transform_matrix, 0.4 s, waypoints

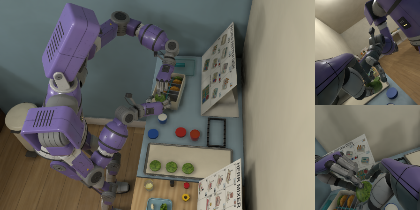R 380 157 160, 19 85 -49, 98 -22 0, 63, tips 15 8 125, 24 85 126, 6 85 125, -10 40 64. L 383 177 178, -11 -49 -87, 19 85 -50, 3, tips 15 -33 124, 16 -58 126, 7 -44 69, -10 -41 61. Base. Camera 512 -770 1395, -9 58 -81, 100 5 -8
right matrix: 0.103 0.976 0.194 0.380 0.476 -0.219 0.852 0.157 0.873 0.005 -0.487 0.160; gripper: 0.063; thumb: 0.015 0.008 0.125; index: 0.024 0.085 0.126; middle: 0.006 0.085 0.125; ring: -0.010 0.040 0.064
left matrix: -0.976 0.189 -0.108 0.383 0.217 0.847 -0.486 0.177 0.000 -0.497 -0.868 0.178; gripper: 0.003; thumb: 0.015 -0.033 0.124; index: 0.016 -0.058 0.126; middle: 0.007 -0.044 0.069; ring: -0.010 -0.041 0.061
base: 0.000 0.000 0.000

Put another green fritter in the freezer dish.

right matrix: 0.103 0.976 0.194 0.378 0.476 -0.219 0.852 0.147 0.873 0.005 -0.487 0.162; thumb: 0.015 0.007 0.125; index: 0.024 0.086 0.126; ring: -0.010 0.040 0.066
left matrix: -0.976 0.189 -0.108 0.383 0.217 0.847 -0.486 0.180 -0.001 -0.498 -0.867 0.186; gripper: 0.000; thumb: 0.015 -0.037 0.123; index: 0.016 -0.055 0.124
